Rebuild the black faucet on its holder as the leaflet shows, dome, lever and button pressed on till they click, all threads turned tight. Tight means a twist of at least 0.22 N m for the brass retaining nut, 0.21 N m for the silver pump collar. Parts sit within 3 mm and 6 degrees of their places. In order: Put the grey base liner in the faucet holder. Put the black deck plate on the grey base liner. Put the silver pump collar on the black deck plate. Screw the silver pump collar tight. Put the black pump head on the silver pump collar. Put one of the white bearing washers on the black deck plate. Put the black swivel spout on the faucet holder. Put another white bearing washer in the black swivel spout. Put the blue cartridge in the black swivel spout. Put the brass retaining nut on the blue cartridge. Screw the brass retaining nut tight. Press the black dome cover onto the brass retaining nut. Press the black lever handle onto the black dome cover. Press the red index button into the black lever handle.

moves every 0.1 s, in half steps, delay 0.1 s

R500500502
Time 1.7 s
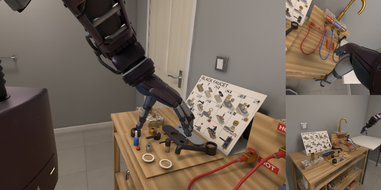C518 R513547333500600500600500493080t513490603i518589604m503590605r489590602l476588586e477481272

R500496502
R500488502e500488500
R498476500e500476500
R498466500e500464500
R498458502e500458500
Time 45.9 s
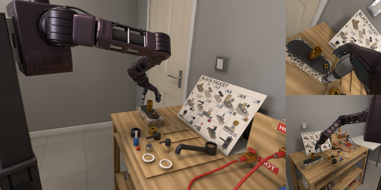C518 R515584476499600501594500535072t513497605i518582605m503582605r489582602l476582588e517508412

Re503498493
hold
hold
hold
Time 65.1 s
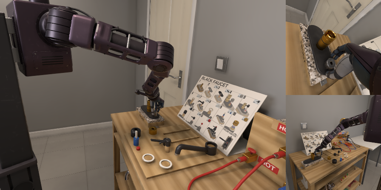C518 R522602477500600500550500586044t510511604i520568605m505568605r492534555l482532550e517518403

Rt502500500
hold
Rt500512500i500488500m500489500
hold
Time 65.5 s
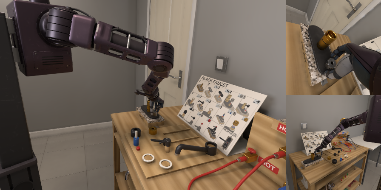C518 R522602477500600500550500586041t512512604i520566605m505566605r492534555l482532550e517518403

Rt500512500i500488500m500488500
Rt500508500i500495500m500495500
Rt501503499i499497499m500498499
Rt502518494i498491497m500492496r500500498l500501499
Rt504530487i497484494m500486493l501500498
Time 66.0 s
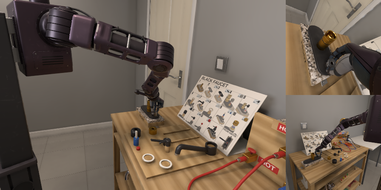C518 R522602477500600500550500586023t512521604i520558605m505557605r492534555l482533549e517518403

Rt504533485i498482494m500484493r500500497
R498498498500508500500t504533485i498481493m499483493l501501498
R498498498500516500500r500500498l501500498
R498498500500524500500r500500498
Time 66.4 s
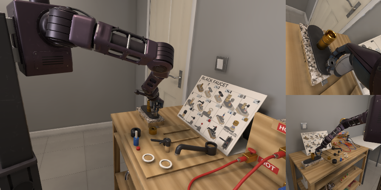C518 R522602477500600500555500584021t512523604i521557605m504556605r492534552l483533547e517519403

R498498500500530500500t505532485r500500498l500500498e495510507
R498498500500536500500
R498498500500540500500i496482494r500500498l500500498
R498498498500540500500
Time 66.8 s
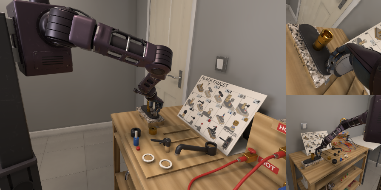C518 R522602477500600500573500568021t512523604i521556605m504556604r492534550l482533545e516522405

R498498498500538500500t505533484r500500498l500501498e492510518
R498498500500538498500
R498498500500540498500
R498498498500540500500i497481493r499501499
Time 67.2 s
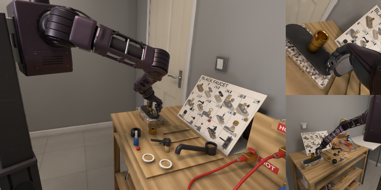C518 R522602477500600500591500542021t512523604i520557605m503556605r492534548l482534543e514524409

R498498498500538500500
R498498498500540500500e487508527
R498498498498540500500e487498535
R498498498498538500500e488492537
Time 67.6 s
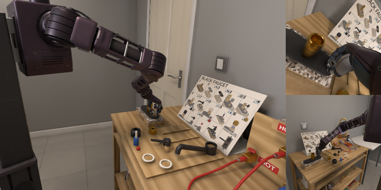C518 R522602477500600500599500515021t511523604i520557605m504556605r491535548l482534543e511526414

R498498498500536500500e489492535
R498498498500530500500
R498498498500520500500e492496520
R497498497500514500500
